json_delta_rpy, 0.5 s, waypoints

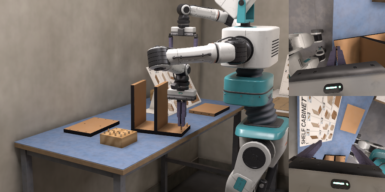R 466 -251 325, 0 0 -100, -100 0 0, 128. L 321 122 58, 0 0 -100, 100 9 0, 6. Base. Camera -392 1944 605, 44 -88 -21, -89 -45 0

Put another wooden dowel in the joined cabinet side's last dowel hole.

{"left": {"position": {"x": -1.0, "y": 0.4, "z": -23.0}, "rotation": {"roll": -0.1, "pitch": -0.5, "yaw": 0.0}, "grip": 0.00}, "base": {"forward": -0.6, "left": 0.0, "turn_left": 0.0}}
